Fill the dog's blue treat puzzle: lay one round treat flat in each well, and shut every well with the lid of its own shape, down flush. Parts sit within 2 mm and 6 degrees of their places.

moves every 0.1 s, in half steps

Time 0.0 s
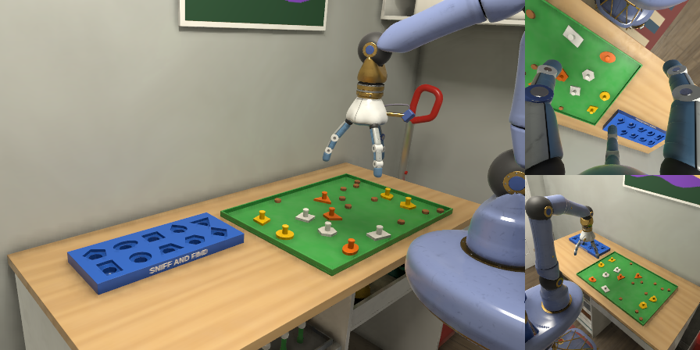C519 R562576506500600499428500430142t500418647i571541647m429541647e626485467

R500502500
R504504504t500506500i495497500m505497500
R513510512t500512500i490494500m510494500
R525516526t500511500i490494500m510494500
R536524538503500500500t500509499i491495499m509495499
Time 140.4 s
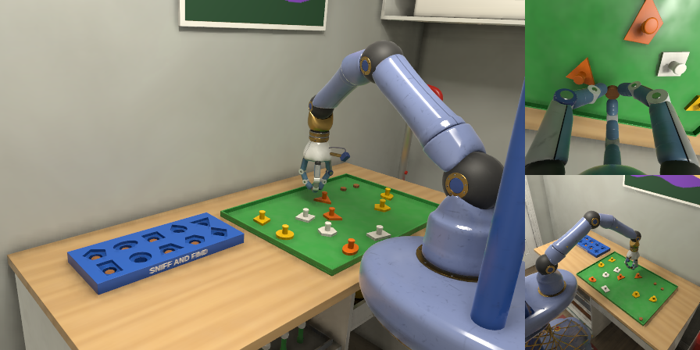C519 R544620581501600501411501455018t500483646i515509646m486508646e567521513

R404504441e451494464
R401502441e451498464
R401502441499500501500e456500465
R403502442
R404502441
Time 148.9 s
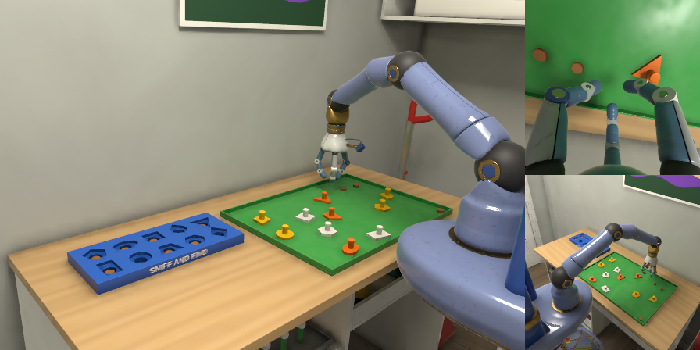C519 R566620611500600500411500455036t500474646i523513647m478513646e591527540

R570506551
R555510541
R542512532
R524516518
R509516505
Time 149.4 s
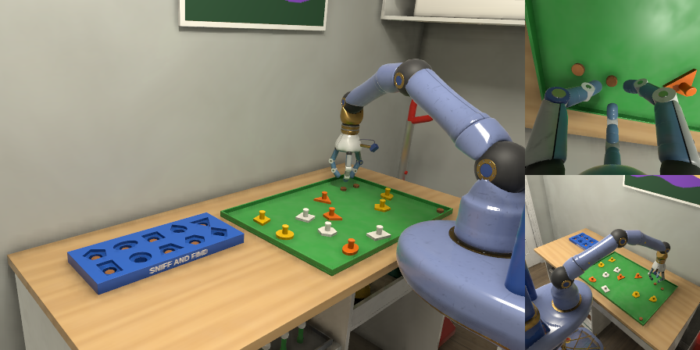C519 R577622620500600500411500455036t500474646i523513647m478513646e598532547

R500512500
hold
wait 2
R500512500
R500524503
R500534503
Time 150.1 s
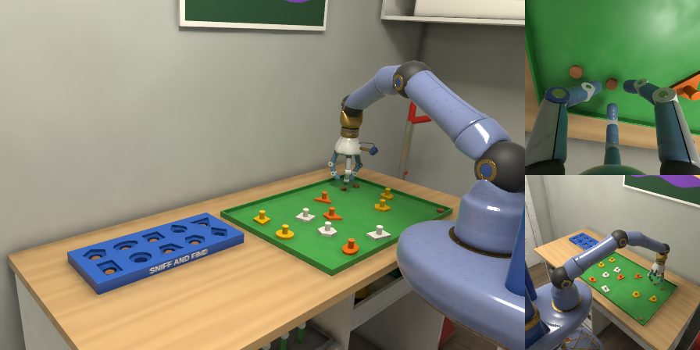C519 R577626620500600500411500455036t500474646i523513647m478513646e597534548

R501536501
R500530500
R500522500
R500514500
R500510500
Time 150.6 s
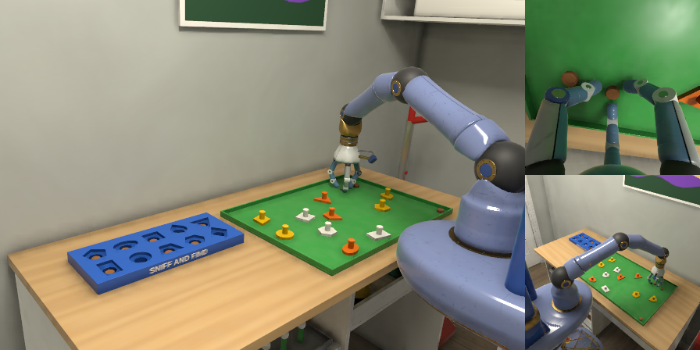C519 R577632620500600500411500455036t500474646i523513647m478513646e597538549

R500506500
hold
hold
Rt500505500i495498500m504498500
Rt500511500i490495500m509495500
R500504500t500502499i496498499m503499499
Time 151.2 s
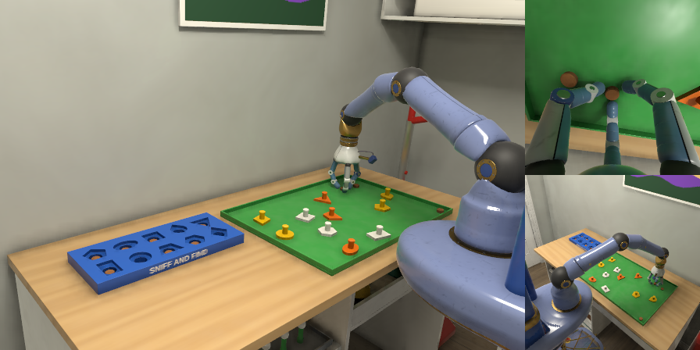C519 R577633620500600500411500455025t500481647i520511647m482510646e597538549

Rt500504498i492495497m506497498
Rt500504499i492495497m506497498
Rt500505499
Ri496498499
hold
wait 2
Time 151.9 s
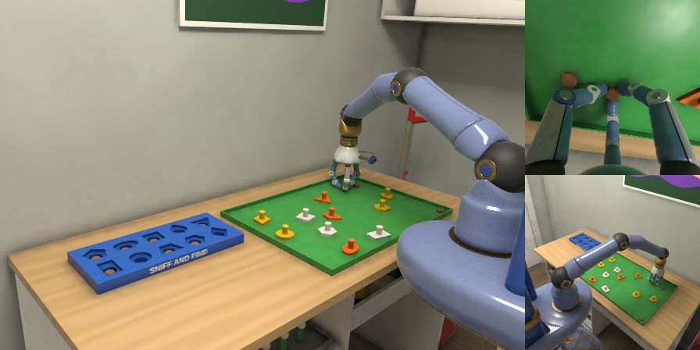C519 R577633620500600500411500455018t500483646i515508646m486509646e597538549

R500492500
R499478499
R491462492
R481452482
R462456461
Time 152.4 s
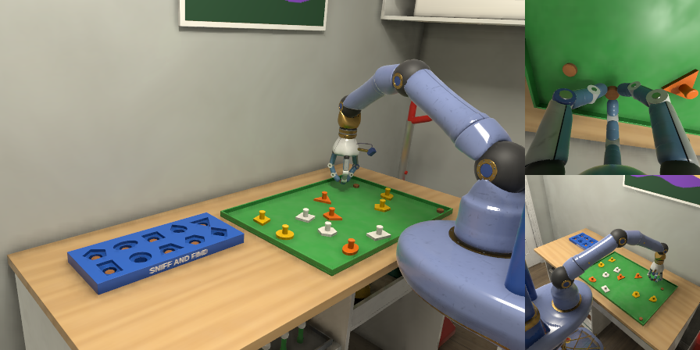C519 R575625618500600500411500455018t500483646i515508646m486509646e597533547

R447466443e469452457
R432480432e462456453
R425492425e464464454
R425500422e465472455
R425500422e465476455
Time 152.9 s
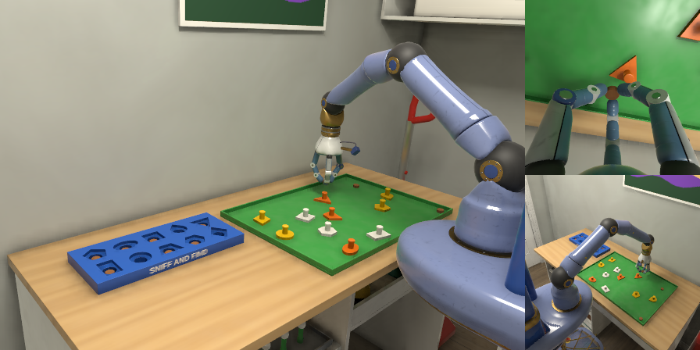C519 R558620601500600501411500455018t500483646i515508646m486509646e588522535

R425500422e465480455
R425502422e467484457
R424502421e467488457
R425500422e468490458
R425502422e468494458
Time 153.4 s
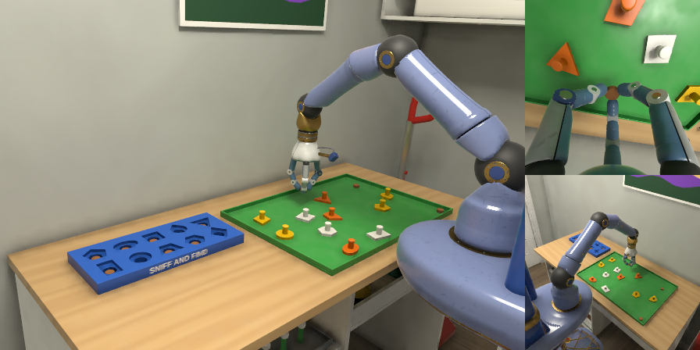C519 R537620580500600500411500455018t500483646i515508646m486509646e579518523

R425502422e468498458
R425502422499500501500e470500460
R424502421
R425502422
R425502422
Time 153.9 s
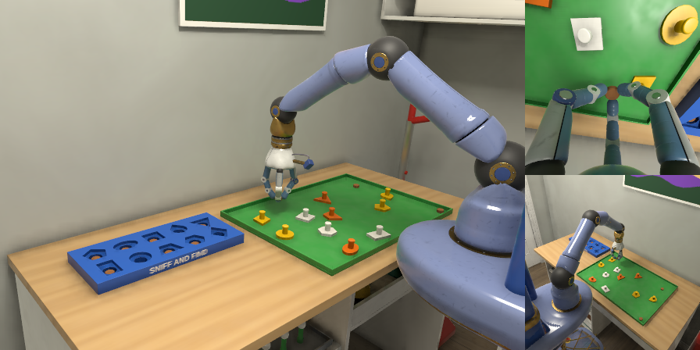C519 R515620557500600500411500455018t500483646i515508646m486509646e570519512

R424502421
R424502421
R425502422
R425502422
R425502422
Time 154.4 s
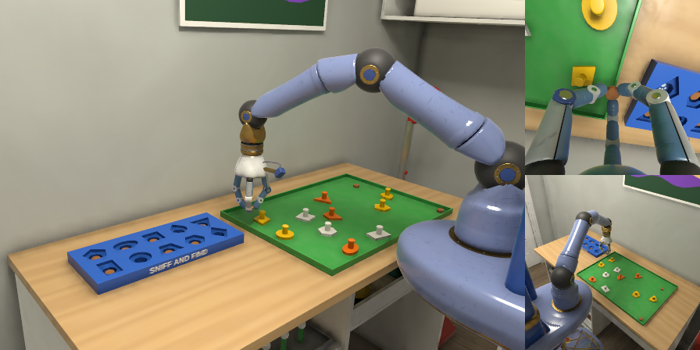C519 R495620536500600500411500455018t500483646i515508646m486509646e561525502

R426504424
R434508431
R442512439
R455518454
R468522467
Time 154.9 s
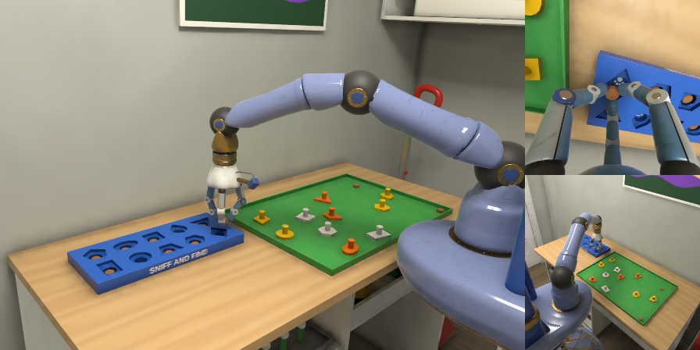C519 R481622521501600500411501455018t500483646i515508646m486509646e553536495

R483522483
R494520494
hold
hold
R500502500
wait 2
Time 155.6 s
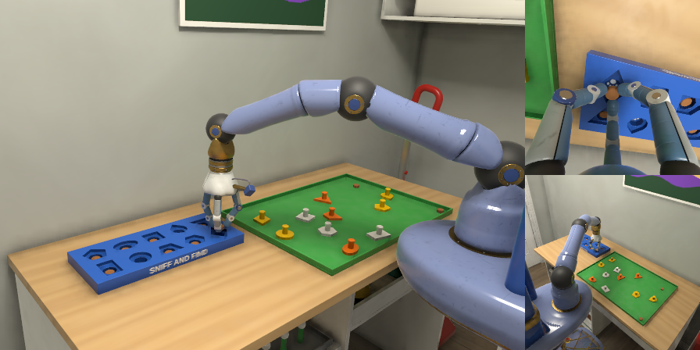C519 R478626519500600500411500455018t500483646i515508646m486509646e551539494

R499506501501500501500
R497510500
R497512500
R499510499
R500506500
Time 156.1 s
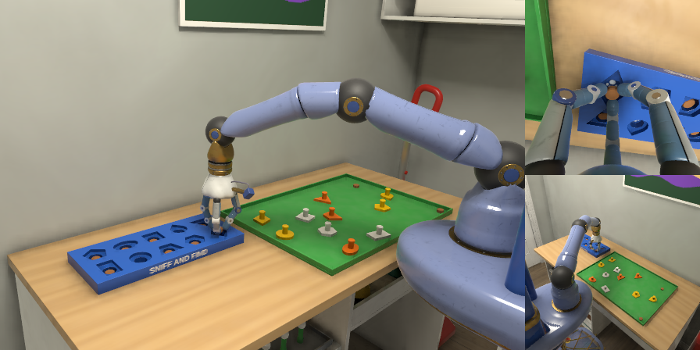C519 R478627519500600500411500455018t500483646i515508646m486509646e551540494

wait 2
Rt500501499i498499499m502499499
Rt500501500i499500500m501500500
Rt500499500i501501500m499501500
Rt500498500i502501500m498501500
Rt500497500i502501500m498501500
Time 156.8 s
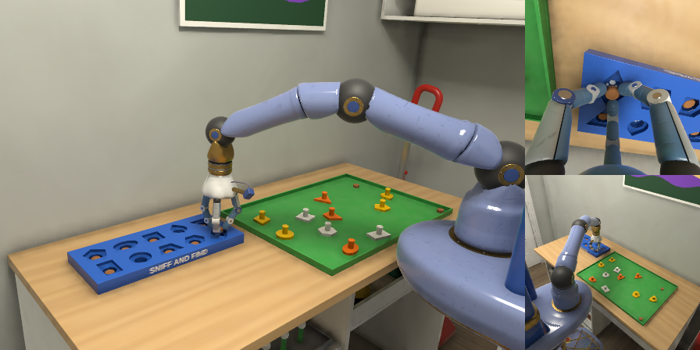C519 R478627519500600500411500455021t500481646i516509646m484509646e551540494

Ri502501500m498501500
Rt500498500i503501500m497501500
Ri503501500m497501500
Rt500498501i502501501
hold
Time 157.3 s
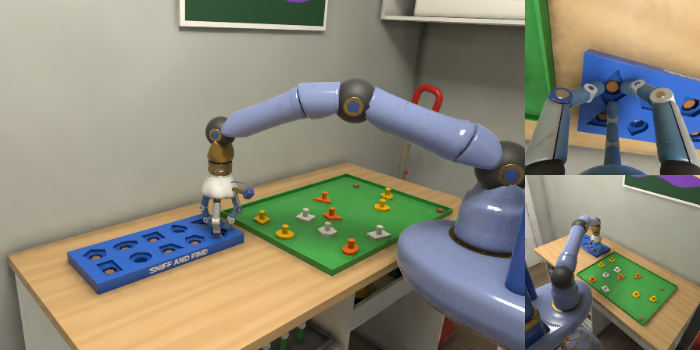C519 R478627519500600500411500455029t500477647i520511647m481511646e551540494

Rm499501501
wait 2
R500492500t500497500i503502500m498501500
R503480503i504503500
R517472517i503502500m498501500
R533472532i501501500e519458507
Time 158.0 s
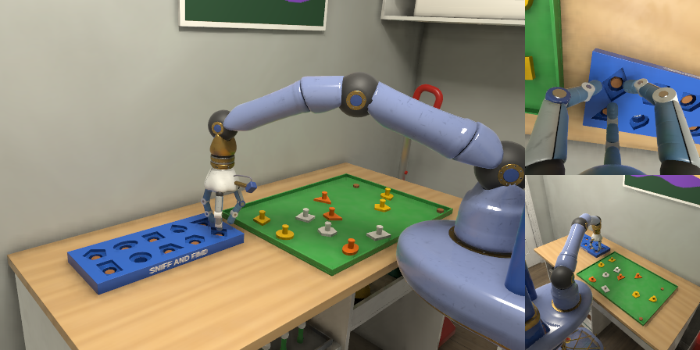C519 R480623521499600500411500455036t500474647i523513647m478513647e552537495

R550480551499500499500e526454514
R562488562
R572496572
R576500576
R578502578
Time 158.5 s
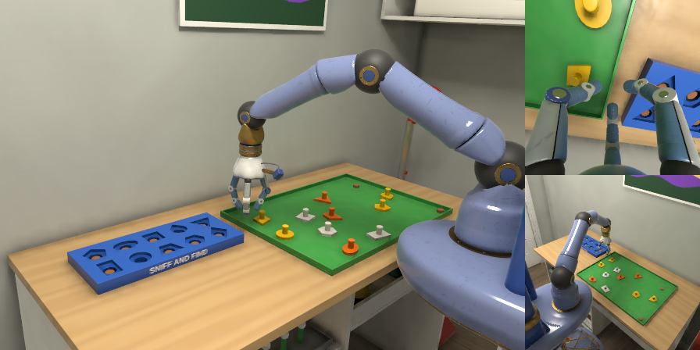C519 R496620537499600500411499455036t500474647i523513647m478513647e560525501

R576502576
R576500576
R576500576
R578502578
R578502578
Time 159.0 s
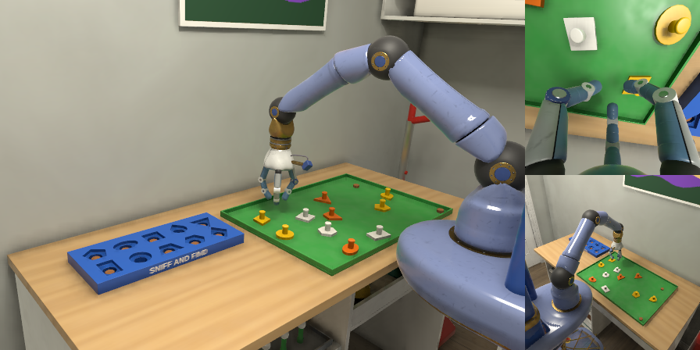C519 R518620559499600500411499455036t500474647i523513647m478513647e570519512

R579502576e530490532
R578502578
R576502576
R578502578
R578502575
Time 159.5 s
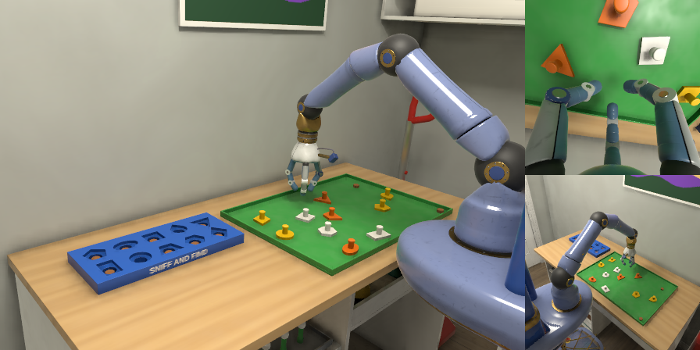C519 R539620580499600500411499455036t500474647i523513647m478513647e579517522

R576502576
R576502576
R578502578
R578504575
R576504576
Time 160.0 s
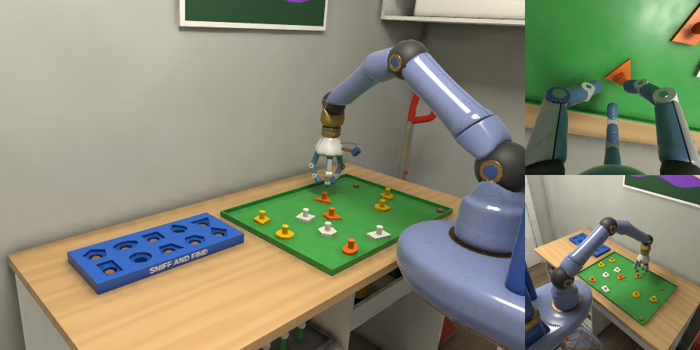C519 R559621600499600499411499455036t500474647i523513647m478513647e588521534

R578502578e529526539
R579502576
R578502575
R576504576
R569506569
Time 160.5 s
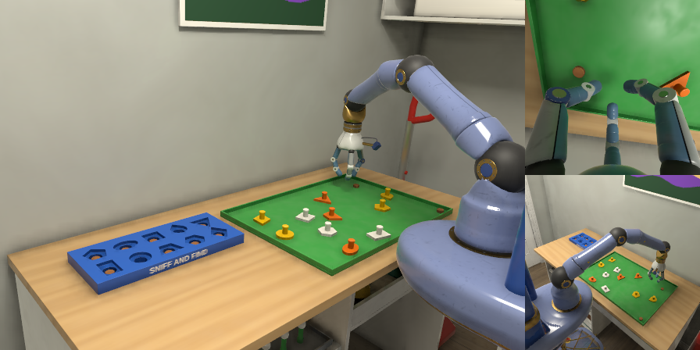C519 R578621618499600499411499455036t500474647i523513647m478513647e598530546

R561506561
R549508547
R536514535
R520516519
R507516507
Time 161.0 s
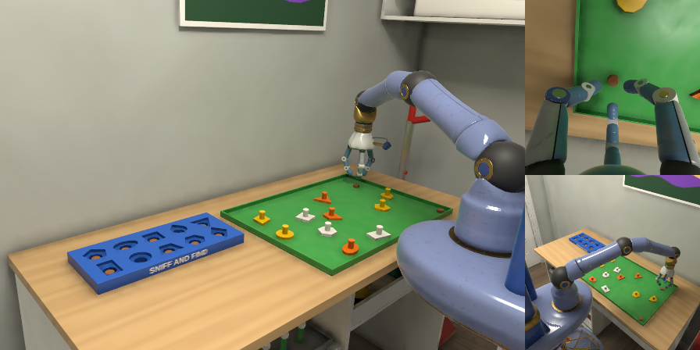C519 R590623630499600500411499455036t500474647i523513647m478513647e605540553

R500512500
hold
hold
hold
R500512500
R500522497500500497500
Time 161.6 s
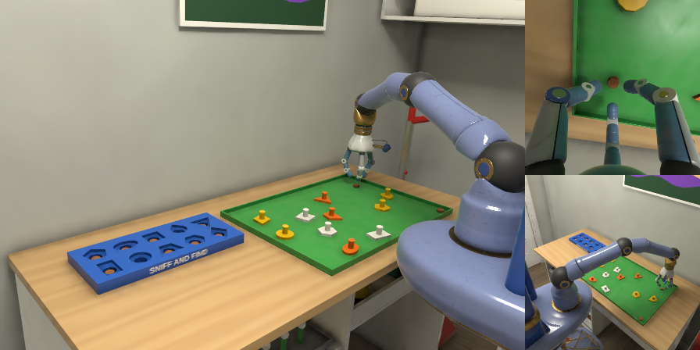C519 R590626630500600500411500455036t500474647i523513647m478513647e604541553

R500532497
R500532497
R500530500
R500522500
R500514500
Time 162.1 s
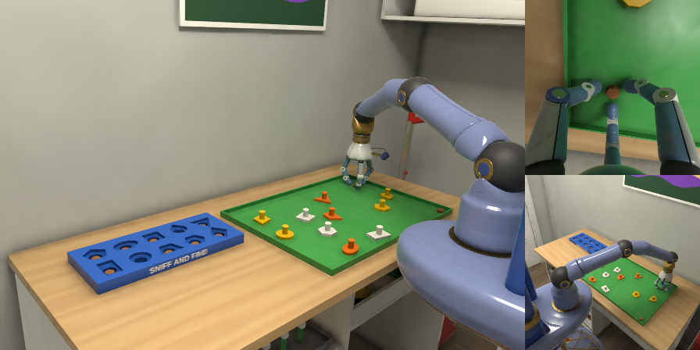C519 R590632629501600500411501455036t500474647i523513647m478513647e604544554

R500508500
hold
R500504500
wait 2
Rt500506500i495497500m505497500
Rt500511500i490494500m509495500
Rt500503498i495497498m505497498
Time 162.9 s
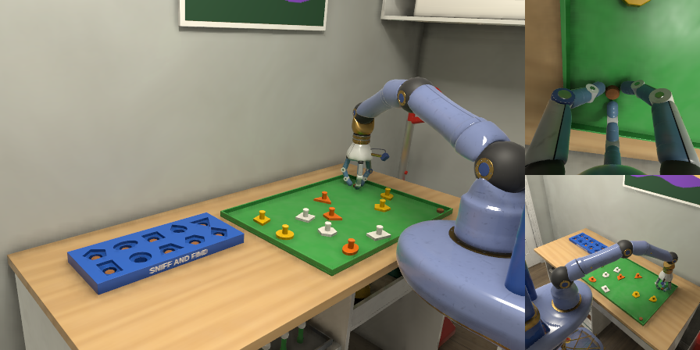C519 R589633630500600500411500455024t500481647i517510647m482511647e604544554

Rt500505498i493496497m508495497
Rt500505498i494497497m508496497
hold
hold
Rt500503499m504497498
Ri496497498
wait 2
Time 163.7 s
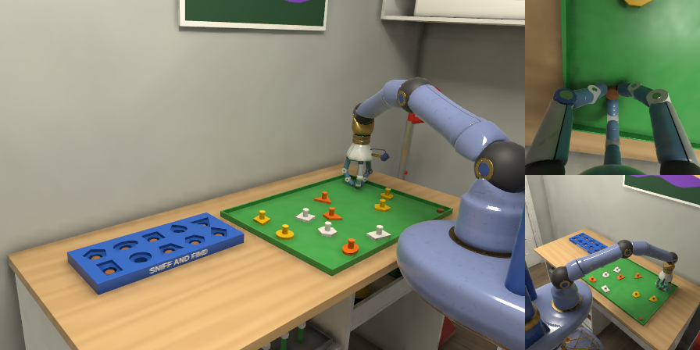C519 R590633629501600500411501455018t500483646i514508645m486509646e604545554

R500494500501500501500
R500486500500500503500
R500472500
R501462501
R501460499
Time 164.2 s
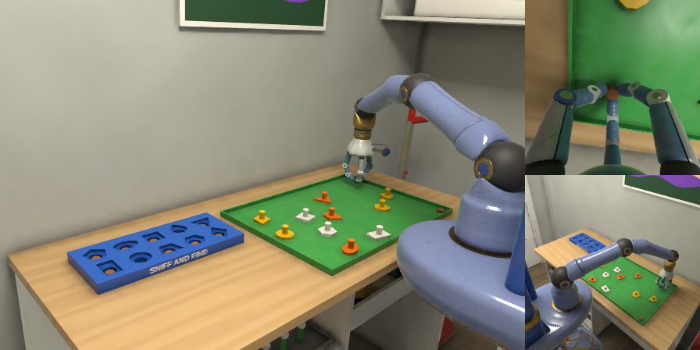C519 R589628630499600500411500455018t500483646i514508645m486508646e605541553

R500462500
R500472500
R500482500
hold
hold
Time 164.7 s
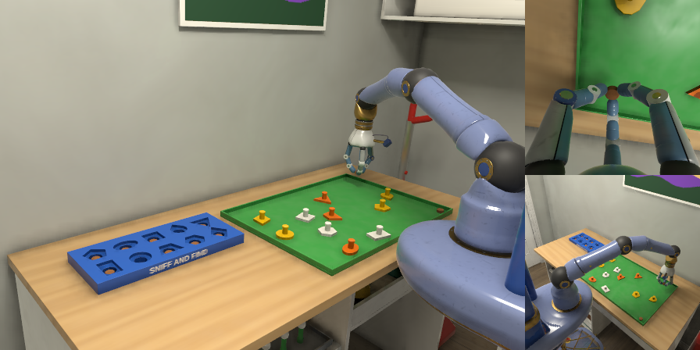C519 R590620629499600500411500455018t500483646i514508645m486508646e605538552

hold
hold
hold
B500505500
B500515500
R499500499 B500527500
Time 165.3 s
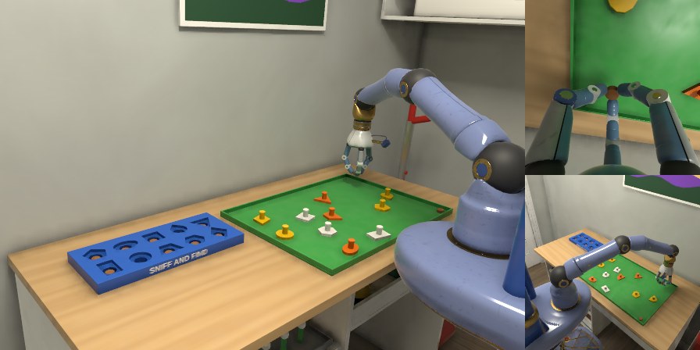C519 R587620627499600500411499455018t500483646i514508645m486508646e603538551

B500536500
B500544500
B500551500
Rt500504499i496498499 B500555500
B500557500
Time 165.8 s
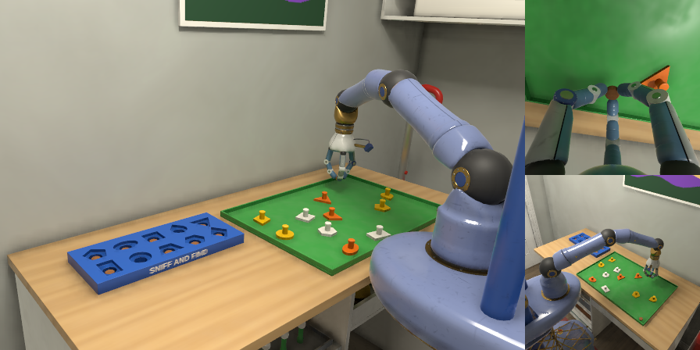C519 R568620609499600500411499455018t500483646i514508646m486508646e585538534

B500556500
B500554500
B500548500
B501540500
B501531500
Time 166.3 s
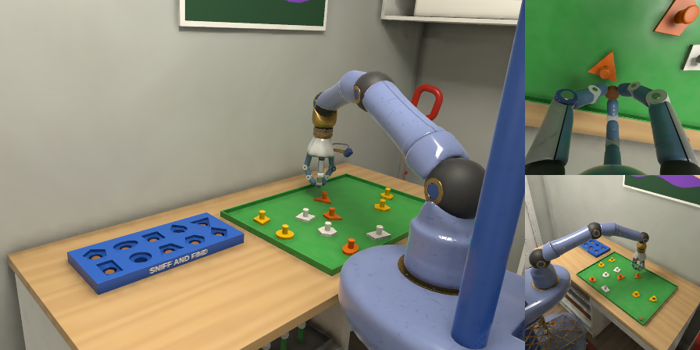C519 R551620593500600500411500455018t500483646i514509646m486508646e566538516

B500521500
B499510500
hold
hold
hold
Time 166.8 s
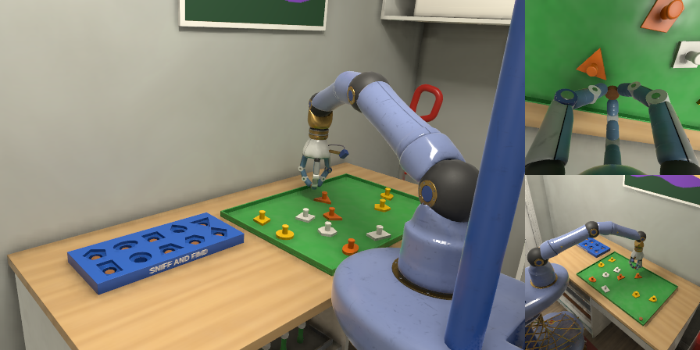C519 R547620589500600500411500455018t500483646i514509646m486508646e562538512

hold
hold
R490502493
R478502485
R464502474
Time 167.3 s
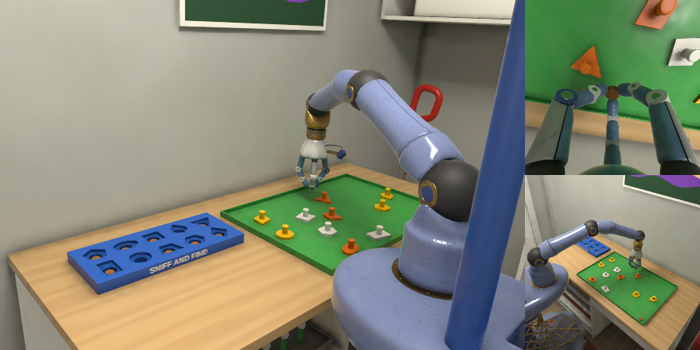C519 R544620587499600500411500455018t500483646i514509646m486508646e561537512

R451502464
R437500453
R424500443
R415502438
R411502437
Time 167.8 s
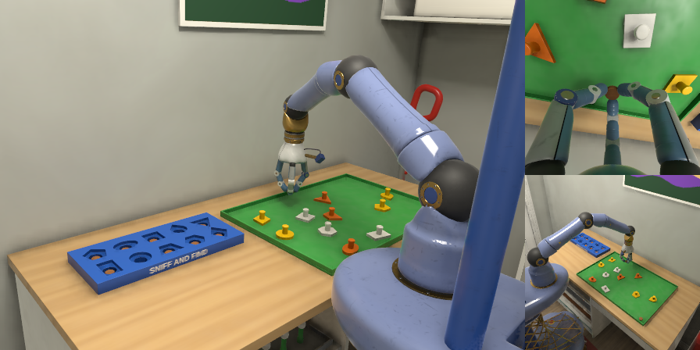C519 R525620574500600500411500455018t500483646i514509646m486508646e552529504

R410502435
R408500434
R408500434
R410502432
R410502432
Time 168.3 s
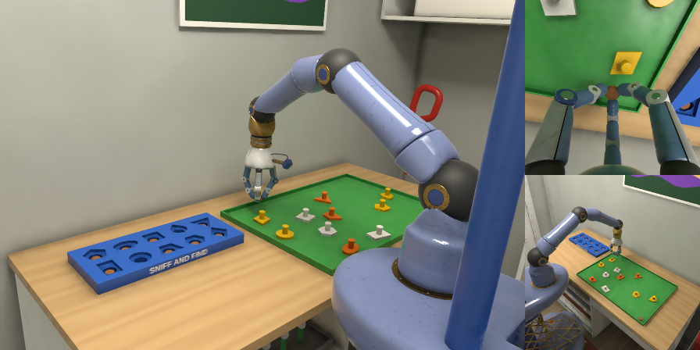C519 R501620556500600500411500455018t500483646i514509646m486508646e541525494

R410502435e453502460
R410502435
R410502432
R411502434
R410502435
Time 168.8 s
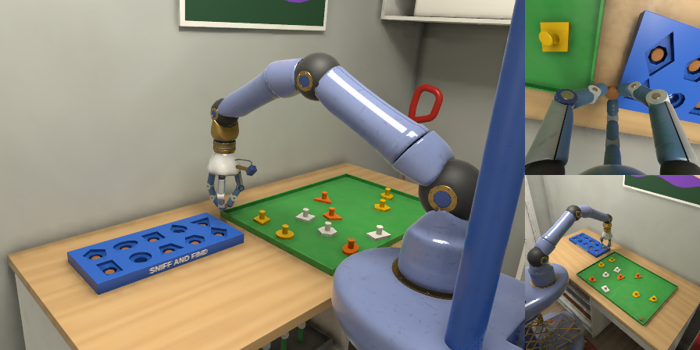C519 R479620540500600500411500455018t500483646i514509646m486508646e529528484

R410504435
R412504435
R421508441t500504498i495498498m504498499
R428510448
R446516461
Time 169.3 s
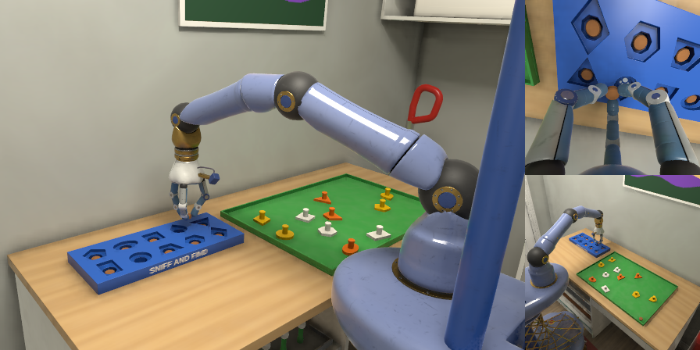C519 R455621523501600500411500455018t500483646i514509646m486509646e518537477

R463522472
R480524486
R493520496
R500512500
hold
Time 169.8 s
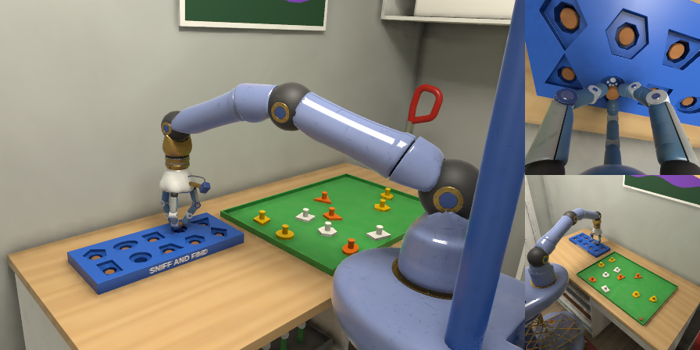C519 R452626520500600500411500455018t500484646i514509646m485509647e516542476

R500502500
hold
R500502500
R500506500
R501508499501500501500
R501508499
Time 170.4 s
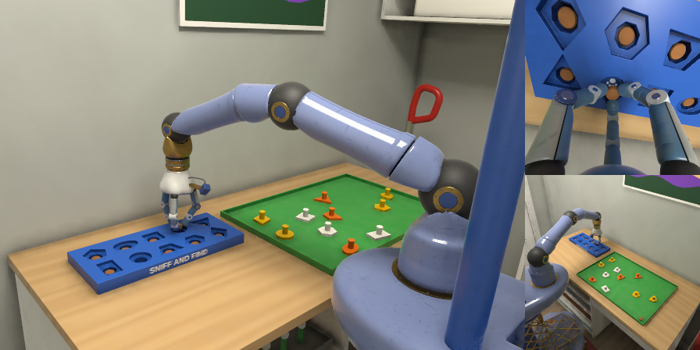C519 R451627520500600500411500455018t500484646i514509646m485509647e516542476

R501506499
hold
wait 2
Rt500502499i498498499m503499499
Rt500501500i499500500m501500500
Rt500499500i501501500m499500500
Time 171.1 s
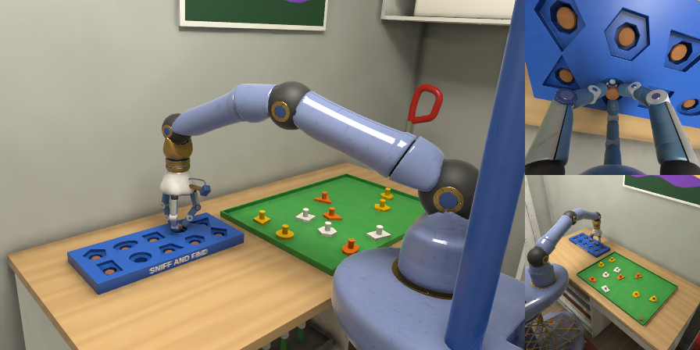C519 R452627520499600500411500455018t500483646i514509646m485509647e516541476

Rt500498500i501501500m498501500
Rt500497500i502501500m498501500
Rt500497500i503501500m497502500
Rt500497500i503501500m497502500
Rt500497500i503501500m497501500
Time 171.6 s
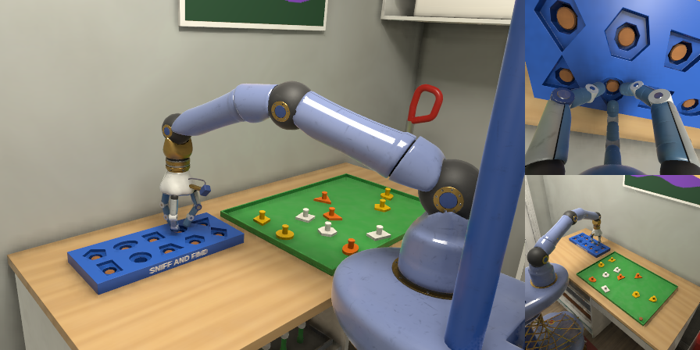C519 R452627520499600500411500455025t500480646i517511646m483511647e516541476

hold
Ri502500500
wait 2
R501492501t500499500i501501500m499500499
R506480503500500497500
R523472508m499501500
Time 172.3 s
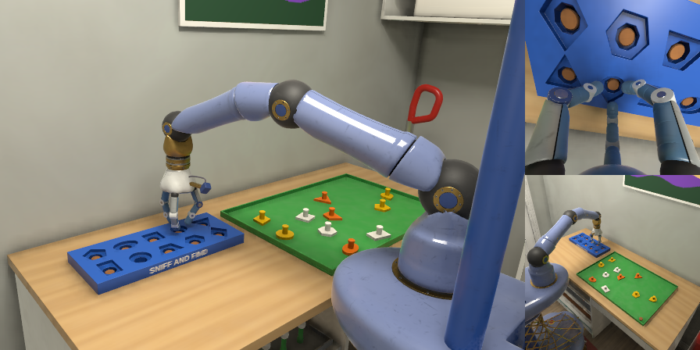C519 R452625520500600500411500455031t500477646i520512646m480511646e516540476

R547474515499502499500
R573482523
R590490528500504500500
R602496532e547436503
R608498535499504499500e547444506
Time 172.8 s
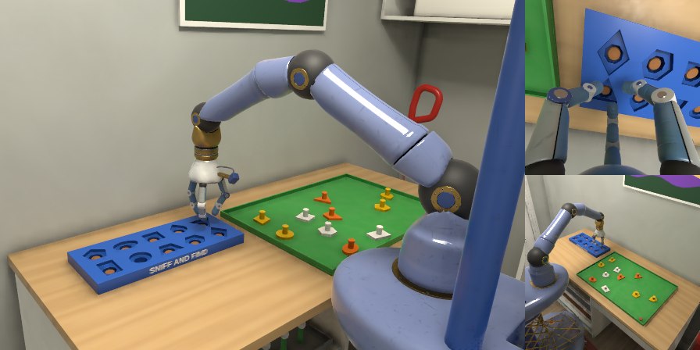C519 R472620527500600500410500457032t500476646i520512646m479512647e526524477

R610500536499504499500
R611500535500504497500
R610500533500504497500
R608500535
R610500536500504500500
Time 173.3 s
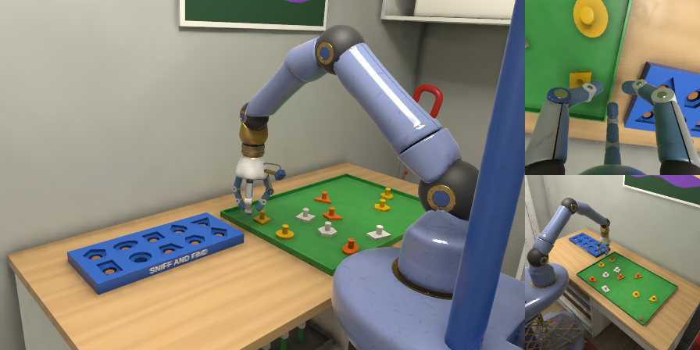C519 R501620536500600500408500460032t500476646i520512646m479512647e539513481

R608500535500504500500
R610502533499504499500
R611502535500504497500
R610500536500504497500
R610500533499504499500e541492515
